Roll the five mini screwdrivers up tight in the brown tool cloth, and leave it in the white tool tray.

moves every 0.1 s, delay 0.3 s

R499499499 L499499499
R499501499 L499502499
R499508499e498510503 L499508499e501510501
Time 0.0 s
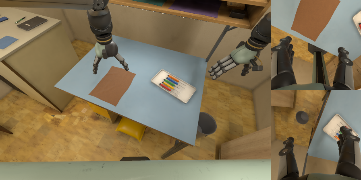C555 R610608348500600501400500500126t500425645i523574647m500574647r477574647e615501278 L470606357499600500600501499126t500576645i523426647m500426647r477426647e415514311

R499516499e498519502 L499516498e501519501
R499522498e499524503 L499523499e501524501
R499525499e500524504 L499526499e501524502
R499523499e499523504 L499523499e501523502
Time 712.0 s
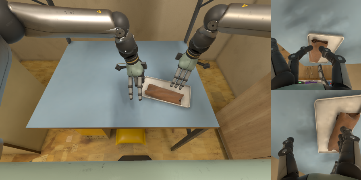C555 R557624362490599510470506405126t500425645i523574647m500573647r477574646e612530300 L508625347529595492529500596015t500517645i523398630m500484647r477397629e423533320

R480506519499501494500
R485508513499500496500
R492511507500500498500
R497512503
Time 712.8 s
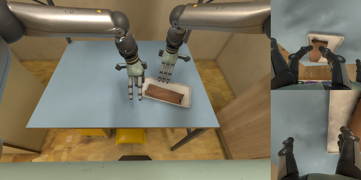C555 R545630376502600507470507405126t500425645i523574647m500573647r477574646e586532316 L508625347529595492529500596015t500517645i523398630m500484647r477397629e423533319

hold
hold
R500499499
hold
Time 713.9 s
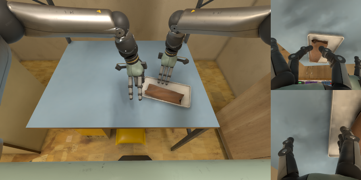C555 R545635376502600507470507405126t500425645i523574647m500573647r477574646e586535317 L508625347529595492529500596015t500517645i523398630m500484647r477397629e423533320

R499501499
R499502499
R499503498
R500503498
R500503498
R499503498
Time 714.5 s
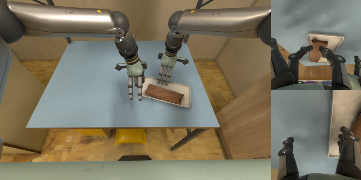C555 R544635376502600507470507405126t500425645i523574647m500573647r477574646e586535317 L508625347529595492529500596015t500517645i523398630m500484647r477397629e423533320

R499503498
R499503498
R499503498
R499503498
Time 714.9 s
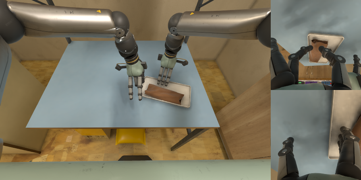C555 R544637376502600507470507405126t500425645i523574647m500573647r477574646e586536317 L508625347529595492529500596015t500517645i523398630m500484647r477397629e423533320

R500499499m500501499
R500498499
hold
hold
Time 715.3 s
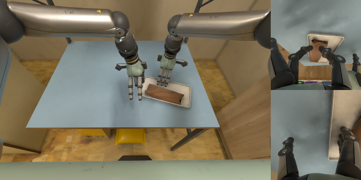C555 R544638376502600507470507405126t500425645i523574647m500573647r477574646e585537317 L508625347529595492529500596015t500517645i523398630m500484647r477397629e423533320

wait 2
R499497497
R498495495
R498496493
R498497491
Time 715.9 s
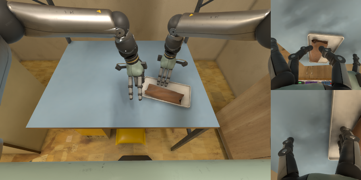C555 R544638376502600507470507405126t500425645i523574647m500574646r477574646e585537317 L508625347529595492529500596015t500517645i523398630m500484647r477397629e423533320

R498498491
R497499491
R498500492
R498499493
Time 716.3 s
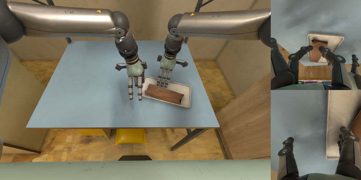C555 R543637373502600507470507405126t500425645i523574647m500574646r477574646e587536316 L508625347529595492529500596015t500517645i523398630m500484647r477397629e423533320

R498499493
R498499493
R498499494
R498499494
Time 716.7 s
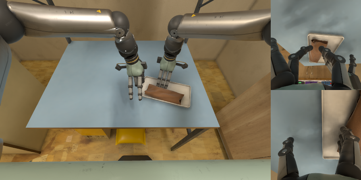C555 R543637370502600507470507405126t500425645i523574647m500574646r477574647e588536316 L508625347529595492529500596015t500517645i523398630m500484647r477397629e423533320

hold
hold
hold
R499499497
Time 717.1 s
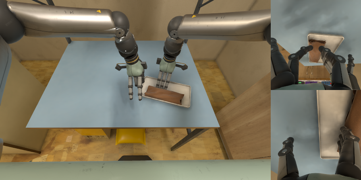C555 R542637368502600507470507405126t500425645i523574647m500574646r477574647e589535315 L508625347529595492529500596015t500517645i523398630m500484647r477397629e423533320

R498499495
R498498494
R498498493499500499500
R498499494
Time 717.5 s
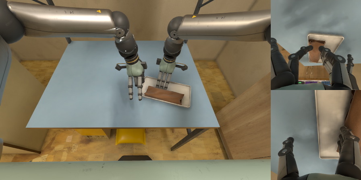C555 R541637367502600507470507405126t500425645i523574647m500574646r477574647e589535315 L508625347529595491529500596015t500517645i523398630m500484647r477397629e423533319

R498499495
R499499496
Ri500501499
hold
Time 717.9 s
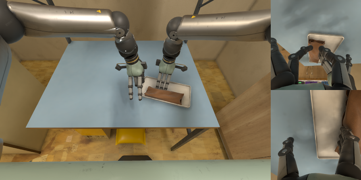C555 R541636365503600506470507405126t500425645i523573647m500574646r477574647e589535315 L508625347529595492529500596015t500517645i523398630m500484647r477397629e423533320

hold
R499500497
R499500496499500500500
R499500496
R499501496
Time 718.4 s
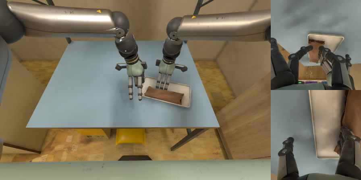C555 R541636365503600506470506405126t500425645i523574646m500574646r477574647e590535315 L508625347529595492529500596015t500517645i523398630m500484647r477397629e423533320

R500502497
R500503498
Rm500500501
Ri500500501
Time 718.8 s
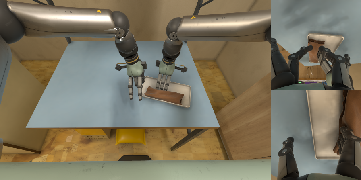C555 R540637363503600505470505405126t500425645i523574646m500574646r477574647e590535315 L508625347529595492529500596015t500517645i523398630m500484647r477397629e423533320

hold
hold
hold
hold
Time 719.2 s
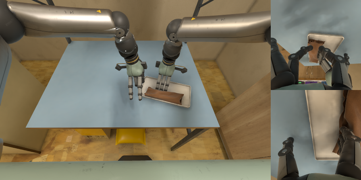C555 R540638363503600505470505405126t500425645i523574646m500574647r477574647e590536315 L508625347529595492529500596015t500517645i523398630m500484647r477397629e423533320

R500500499m500500499
Ri500501499
hold
R499500499
hold
R500500499
hold
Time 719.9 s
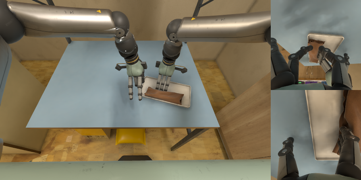C555 R540638363503600505470505405126t500425645i523574647m500574646r477574646e590536315 L508625347529595492529500596015t500517645i523398630m500484647r477397629e423533320

hold
R500498499
R499496499
R499495499
R499495498500499499500
R500495498
R500495499
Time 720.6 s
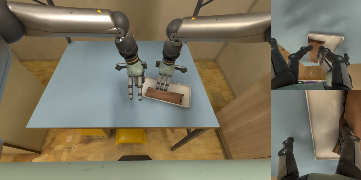C555 R541637363503600505470505405126t500425645i523574646m500574646r477574646e590536315 L508625347529595491529500596015t500517645i523398630m500484647r477397629e423533320

R501496500
R501498502
R502500503499501500500
R502501502
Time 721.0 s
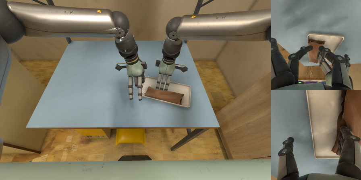C555 R540636363503600505471505404126t500425645i523574646m500574646r477574646e590535315 L508625347529595492529500596015t500517645i523398630m500484647r477397629e423533320

R502502501499500500500
R500503500
R500504499499500501500
R500504498
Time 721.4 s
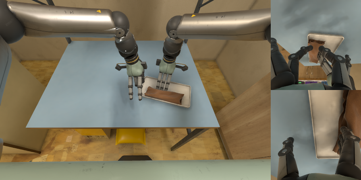C555 R541636364503600503470504405126t500425645i523574646m500574646r477574646e589535315 L508625347529595492529500596015t500517645i523398630m500484647r477397629e423533320

R500503498499500500500
hold
hold
hold
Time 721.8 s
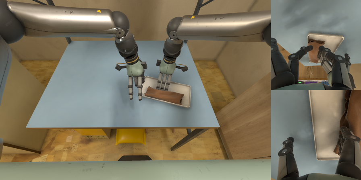C555 R542638365502600502470503405126t500425645i523574646m500574646r477574646e589536316 L508625347529595492529500596015t500517645i523398630m500484647r477397629e423533320

hold
R500500499
hold
R500501499
hold
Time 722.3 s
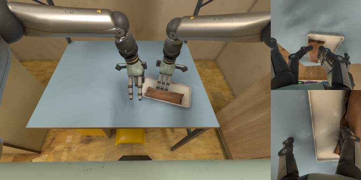C555 R542638364503600501470502405126t500425645i523574646m500574646r477574646e589537316 L508625347529595492529500596015t500517645i523398630m500484647r477397629e423533320

R500501499
hold
hold
Rm500500501
R500500501
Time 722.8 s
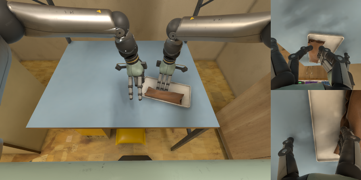C555 R542639365502600501470502405126t500425645i523574646m500574646r477575646e589537316 L508625347529595492529500596015t500517645i523398630m500484647r477397629e423533320

R500500503m500499501r500499501
R501500503
R501500504r500497501
R501500504
R501500504
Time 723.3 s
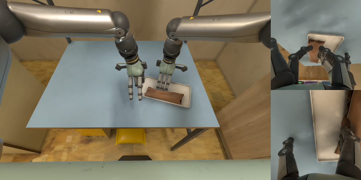C555 R542639365502600501470501405126t500425645i523574646m500575646r477576646e588537316 L508625347529595492529500596015t500517645i523398630m500484647r477397629e423533320

R502500504m500498500r500496502
R501500503r500496502
R501500501r500495502
hold
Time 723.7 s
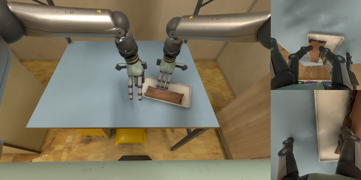C555 R543639368502600501470501405126t500425645i523574646m500575647r477576646e587537317 L508625347529595492529500596015t500517645i523398630m500484647r477397629e423533320

Rm500501500
R500500500r500495502
R500499499500500500500r500495502
R501498499501500500500r500494502
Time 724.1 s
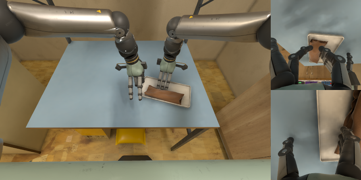C555 R543639368502600501470501404126t500425645i523574646m500573647r477575646e587537317 L508625347529595492529500596015t500517645i523398630m500484647r477397629e423533320

R502496499503501500500r500495502
R503494498504501500500
R504494497503501501500
R507496495502502501500
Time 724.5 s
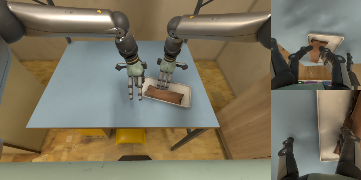C555 R543638368502600501470502404126t500425645i523574646m500574647r477573647e587537317 L508625347529595491529500596015t500517645i523398630m500484647r477397629e423533320

R509498493501503500500r500502499
R510499493501503500500r500504498
R510499493501503500500
R510499492500504500500
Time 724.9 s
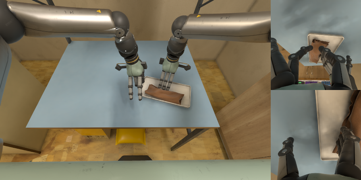C555 R546637367501600505468505405126t500425645i523574646m500574647r477570648e592536314 L508625347529595492529500596015t500517645i523398630m500484647r477397629e423533320

R509499492500504500500
R507501494
R503502496
R501502497
